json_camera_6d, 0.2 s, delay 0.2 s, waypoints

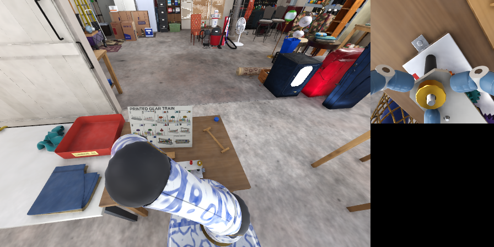R -185 253 690, 1 67 74, 86 -38 34, 41, tips 0 -29 133, 25 14 132, -25 14 132. Base. Camera 778, 0 -68 -73
{"arm": {"position": [-0.185, 0.253, 0.690], "rotation": [-0.504, -0.637, 0.583, 0.864, -0.376, 0.335], "gripper": 0.041, "thumb": [0.000, -0.029, 0.133], "index": [0.025, 0.014, 0.132], "middle": [-0.025, 0.014, 0.132]}, "base": [0.000, 0.000, 0.000]}

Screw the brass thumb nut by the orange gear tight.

{"arm": {"position": [-0.186, 0.253, 0.690], "rotation": [-0.993, -0.090, 0.076, 0.117, -0.736, 0.666], "gripper": 0.042, "thumb": [0.000, -0.029, 0.133], "index": [0.025, 0.015, 0.132], "middle": [-0.024, 0.015, 0.132]}, "base": [0.000, -0.001, 0.000]}
